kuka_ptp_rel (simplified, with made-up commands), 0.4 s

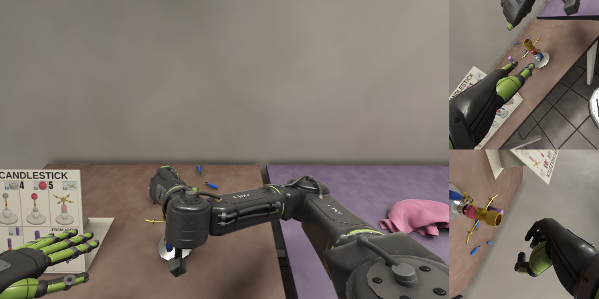R joints 53 38 -63 135 0 -105 2, 475 -192 237, 53 -69 -49, 79 61 0, 16, tips 17 25 106, 17 69 108, 6 43 74, -10 40 66, -21 39 59. L joints 121 51 -125 129 -97 35 -154, 392 105 207, 1 -1 -100, -58 82 -1, 47, tips 69 -88 87, 34 -144 96, 6 -155 100, -23 -148 93, -49 -123 83. Torso joints 457. Base. Camera 94 -51 623, 66 -48 -58, -59 -81 0

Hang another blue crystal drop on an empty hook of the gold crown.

R: PTP_REL {A1 0.09, A2 -2.14, A3 7.70, A4 -9.68, A5 5.51, A6 -3.30, A7 5.25}
R: GRIP(16.1)
L: PTP_REL {A1 0.03, A2 0.03, A3 0.00, A4 0.07, A5 -0.05, A6 0.02, A7 0.07}
L: GRIP(47.2)
